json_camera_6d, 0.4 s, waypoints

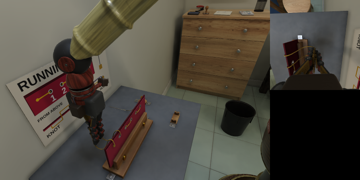R -127 152 515, 5 82 57, -90 -21 39, 0. Camera 506, -6 -82 -57
{"arm": {"position": [-0.127, 0.152, 0.515], "rotation": [-0.435, 0.532, -0.726, -0.899, -0.208, 0.386], "gripper": 0.000}}

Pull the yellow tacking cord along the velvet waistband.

{"arm": {"position": [-0.121, 0.161, 0.517], "rotation": [-0.435, 0.533, -0.726, -0.899, -0.206, 0.387], "gripper": 0.021}}
